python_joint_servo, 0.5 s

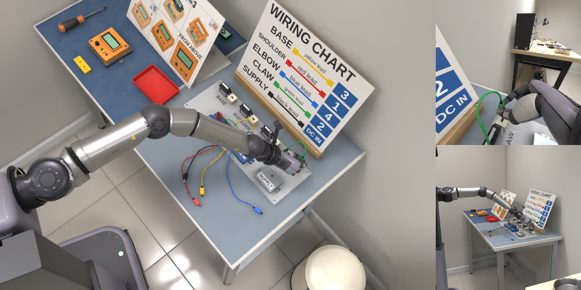R joints 114 74 -68 56 42 -4 73, -33 -832 88, 21 -67 -71, -95 -30 0, 2, tips 13 29 104, 13 50 105, 6 38 53, -8 36 47. Torso joints 811. Base. Camera -394 -377 1286, 38 -18 -91, -38 -93 2
arm.servo_j([1.985, 1.292, -1.185, 0.970, 0.725, -0.062, 1.278])
arm.gripper.move(0.002)
arm.move_thumb(0.013, 0.029, 0.104)
arm.move_index(0.013, 0.050, 0.105)
arm.move_middle(0.006, 0.038, 0.053)
arm.move_ring(-0.008, 0.036, 0.047)
torso.move(0.811)
base.move(0.000, 0.000, 0.000)

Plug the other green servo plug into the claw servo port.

arm.servo_j([1.894, 1.307, -1.105, 0.947, 0.717, -0.057, 1.304])
arm.gripper.move(0.000)
arm.move_thumb(0.014, 0.034, 0.103)
arm.move_index(0.014, 0.046, 0.103)
arm.move_middle(0.006, 0.037, 0.055)
arm.move_ring(-0.008, 0.035, 0.049)
